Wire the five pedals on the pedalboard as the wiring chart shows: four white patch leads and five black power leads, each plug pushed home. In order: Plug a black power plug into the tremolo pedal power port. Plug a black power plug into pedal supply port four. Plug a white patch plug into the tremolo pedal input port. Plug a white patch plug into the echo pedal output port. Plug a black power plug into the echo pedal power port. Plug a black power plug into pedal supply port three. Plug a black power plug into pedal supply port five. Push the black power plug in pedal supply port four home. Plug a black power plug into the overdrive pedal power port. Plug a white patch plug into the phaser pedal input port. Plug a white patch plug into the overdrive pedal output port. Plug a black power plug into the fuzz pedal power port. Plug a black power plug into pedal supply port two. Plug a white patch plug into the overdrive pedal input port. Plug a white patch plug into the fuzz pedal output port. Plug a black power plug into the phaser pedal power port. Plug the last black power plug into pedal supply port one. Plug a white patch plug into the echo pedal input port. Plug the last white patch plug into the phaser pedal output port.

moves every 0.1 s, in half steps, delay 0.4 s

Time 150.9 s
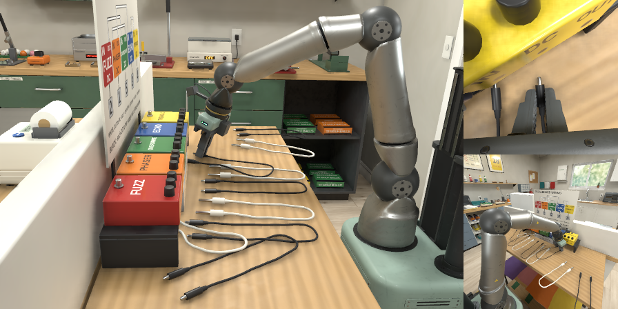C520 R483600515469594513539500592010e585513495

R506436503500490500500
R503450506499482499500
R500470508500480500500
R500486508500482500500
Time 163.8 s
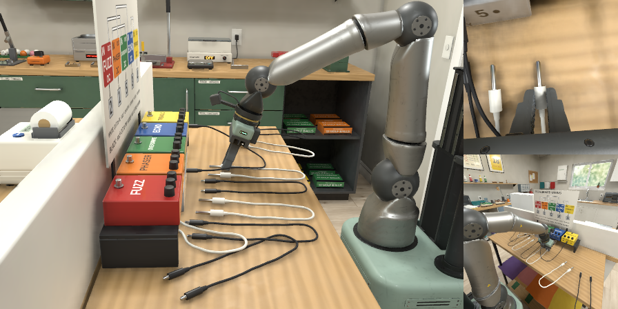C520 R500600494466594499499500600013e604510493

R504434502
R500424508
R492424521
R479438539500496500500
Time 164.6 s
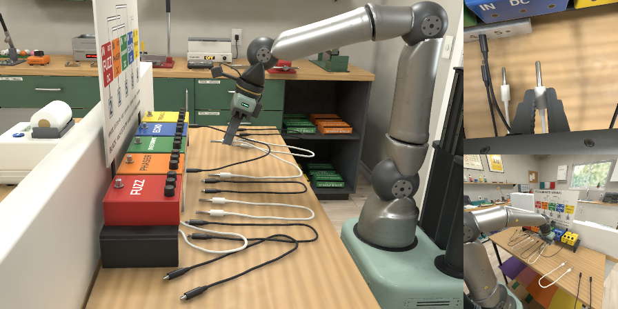C520 R500582496466594499499500600012e609510493

R477526525501498501500
R488524508
hold
hold
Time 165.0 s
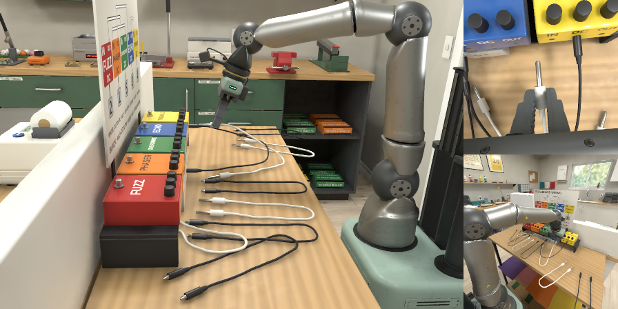C520 R492577510467594497493501600012e599510495

hold
hold
hold
R490500498
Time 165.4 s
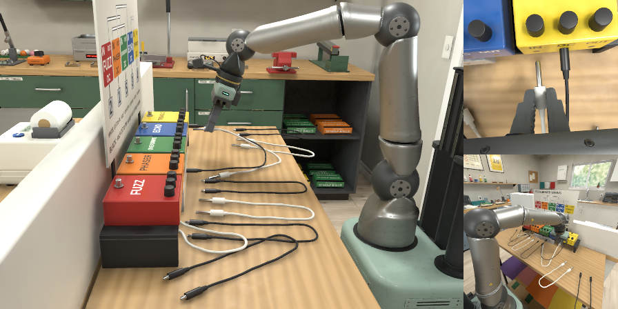C520 R488582513466594497492500600012e595511496

R480502499
R476502498
R476498498
R476500498
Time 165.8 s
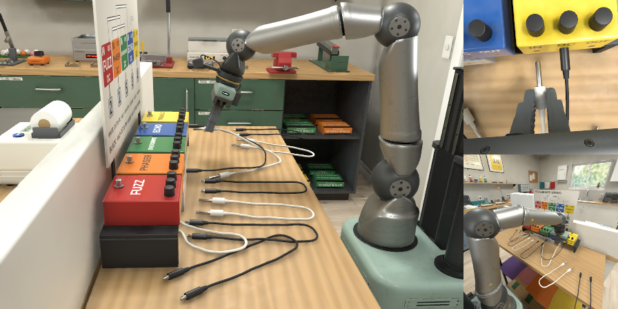C520 R488581513466594497492500600012e595511496

R475500499
R473500498
R472500499
R469500499
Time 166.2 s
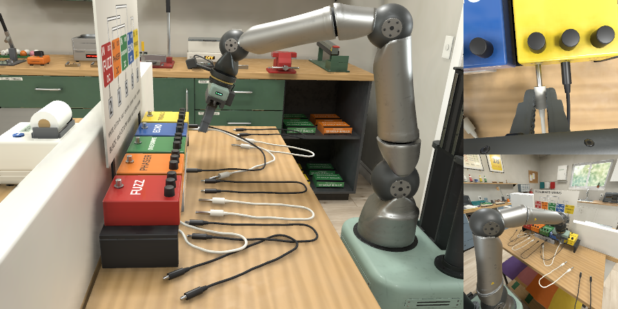C520 R483582513466594497493500600012e591512496

R470500498
R479500501
R480500499
R493500501
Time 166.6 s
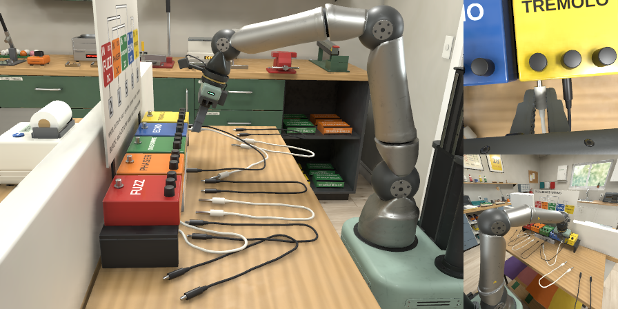C520 R479582513467594497492500600012e585513496

R504500502
R507500502
hold
hold
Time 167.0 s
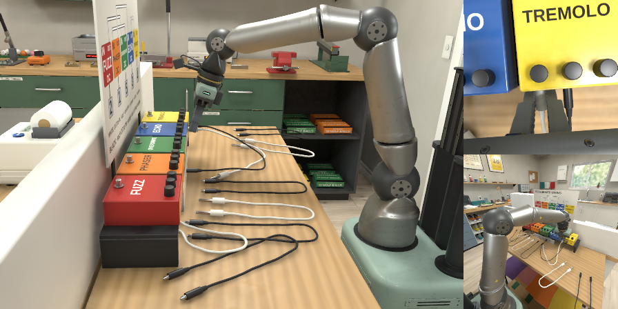C520 R477582513469595497492500600013e583513497

R504498502500500497514
R504496502500502497509
R507482499500506500500
R509470495500510500500
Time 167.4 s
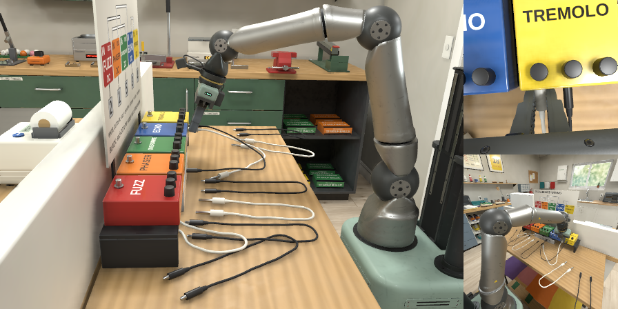C520 R477582513465594497492500600012e585513496

R510472490500520497500
R509484486500530497504
R509494483500534497500
R509498483500534497506
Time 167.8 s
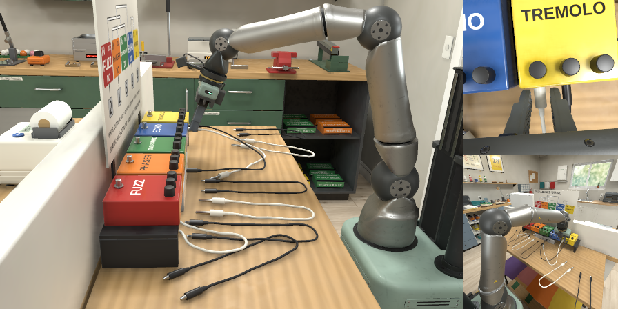C520 R478580513466594498495500600021e586513496

R508500482499534499500
R509500483499534499508
R509500483500536497500
R508500482500536497500
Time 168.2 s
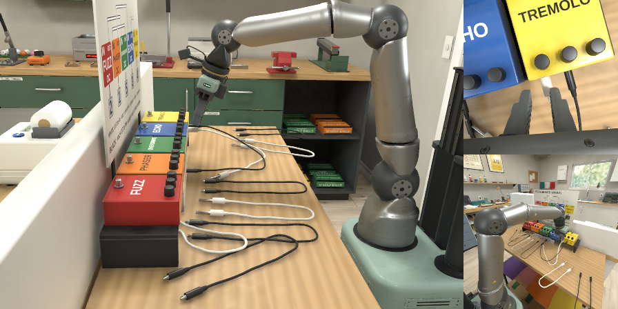C520 R480576510468595505515500599021e588512495

R508500482499534499500
R508500482499534499504
R508500482499536499500
R509502483497536497500
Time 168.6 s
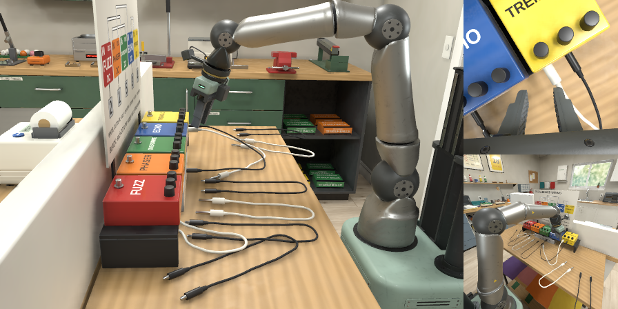C520 R482576506472595513541500591029e589512493

R508500485497536497500
R506500483499534499504
R508500482499534499500
R509500483497536497500
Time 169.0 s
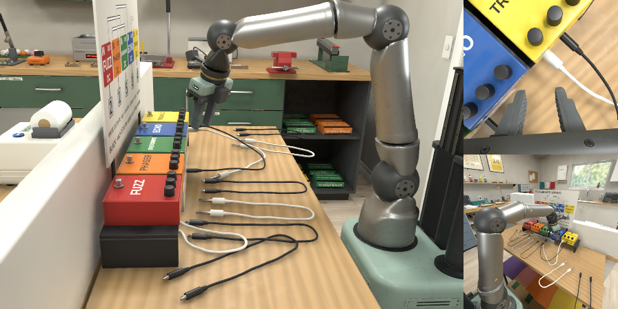C520 R484576502477595519564500577033e588512492

R509500483497536497500
R509502483499534499503
R508500482497534500500
R506500483497536500500
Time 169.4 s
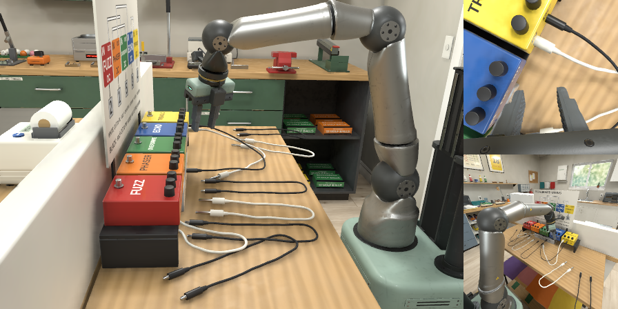C520 R486576498484596523582500557037e585513490

R509500483499536499500
R508500482499534499504
R508500482497534500500
R508500482497534500500
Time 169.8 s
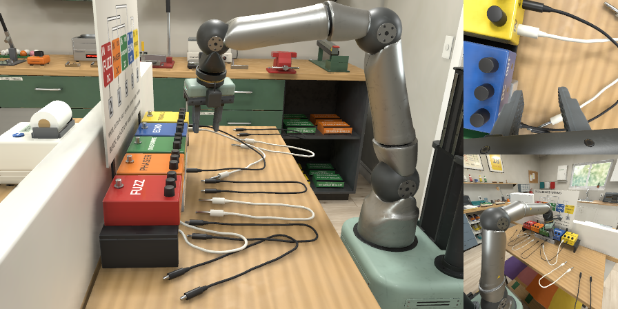C520 R488576494492597524595500532040e582514488

R509500483497534500500
R508500485497536500504
R509500483497536500500
R508502482497534500500
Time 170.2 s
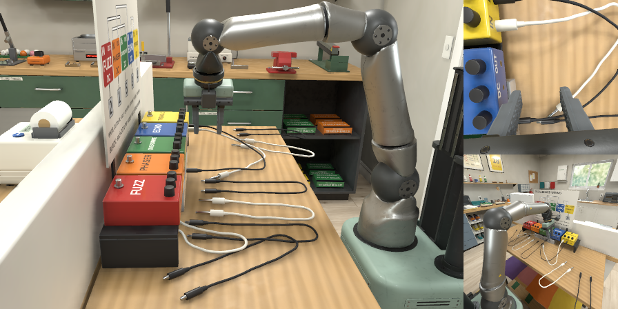C520 R489576490499597524600500505044e580515487

R508500482499534501500
R508500482499536501504
R509500483497536500500
R508500485496534501500
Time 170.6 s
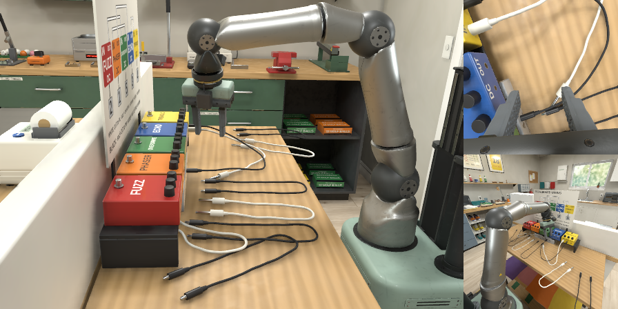C520 R491576487505598521597500478048e578515485

R508500482497534503500
R509502483499534501504
R510510485499534501500
R510520488499532501500
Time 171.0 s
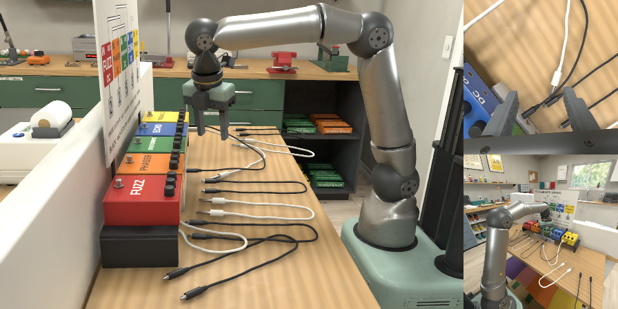C520 R493576483510598518588500452052e577516484

R510530493499520501500
R506536500500508500500
R504522502
hold
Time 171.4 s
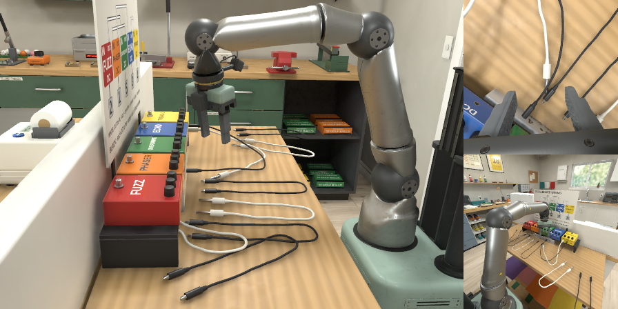C520 R495577479512598513572500430056e577516484

R501500501
hold
hold
hold
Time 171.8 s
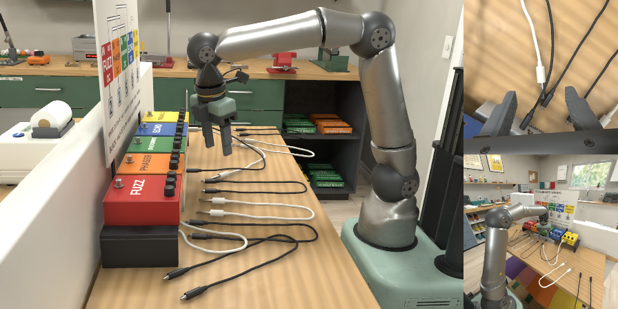C520 R496583478513598512565500424056e578516484

R500500500500492500503
R500500500500482500497
R500500503501478499500
R500502503501474499491
R500502500501470499500
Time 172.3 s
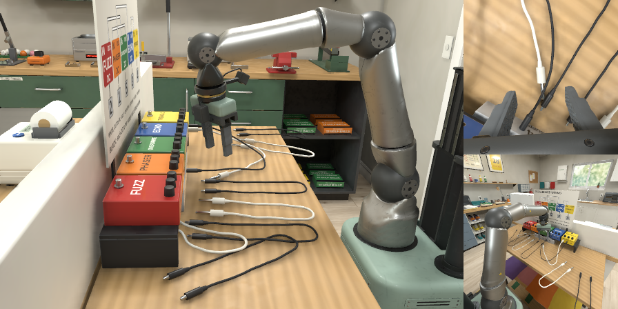C520 R497583478513598512565500424056e578515484

R501500501501466499500
R501502501501464499500
R500502503501464499495
R500502503501464499500
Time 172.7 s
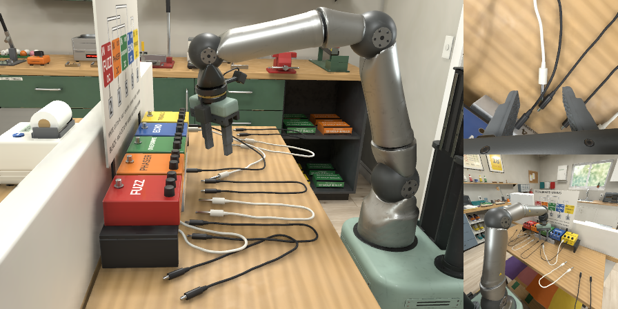C520 R497583479512598514576500436050e579515484

R501502501500464500500
R501500501501464501500
R500500503503464500495
R501502501503464500500
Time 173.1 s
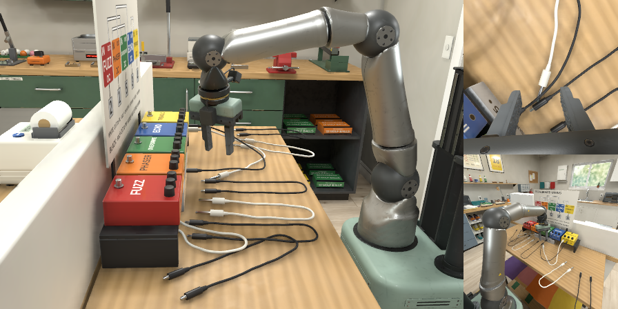C520 R497584479508598518591500458045e580515484

R501502501503464500500
R501500501501464499500
R500502503501466499496
R501502504503466500500
